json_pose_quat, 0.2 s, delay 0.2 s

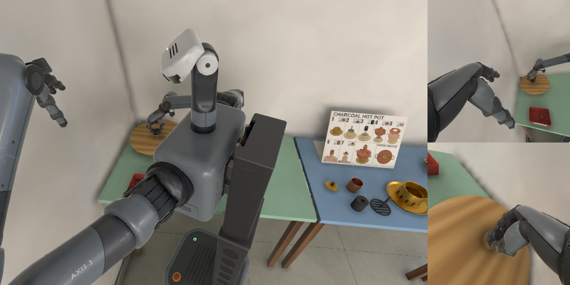R 518 -377 850, -1 -1 -100, 82 57 -2, 24, tips 16 27 123, 25 68 124, 6 68 123, -13 40 62. L 362 149 1380, 0 -33 -94, -77 61 -21, 96, tips 17 13 122, 29 -106 123, 6 -107 125, -18 -107 121. Base. Camera -134 415 1678, 25 -69 -68, -92 -39 5
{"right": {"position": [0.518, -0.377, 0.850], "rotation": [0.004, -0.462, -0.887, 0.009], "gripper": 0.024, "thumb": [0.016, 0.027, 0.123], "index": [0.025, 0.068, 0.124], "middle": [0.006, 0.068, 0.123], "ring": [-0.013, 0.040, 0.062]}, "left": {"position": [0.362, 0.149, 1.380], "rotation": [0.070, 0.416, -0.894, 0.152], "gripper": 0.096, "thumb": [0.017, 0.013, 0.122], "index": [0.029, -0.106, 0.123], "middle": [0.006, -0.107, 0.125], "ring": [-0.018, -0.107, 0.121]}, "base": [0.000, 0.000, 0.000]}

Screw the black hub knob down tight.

{"right": {"position": [0.519, -0.376, 0.850], "rotation": [-0.001, -0.752, -0.659, 0.005], "gripper": 0.009, "thumb": [0.023, 0.064, 0.106], "index": [0.024, 0.050, 0.118], "middle": [0.006, 0.051, 0.116], "ring": [-0.013, 0.041, 0.058]}, "left": {"position": [0.361, 0.150, 1.380]}}
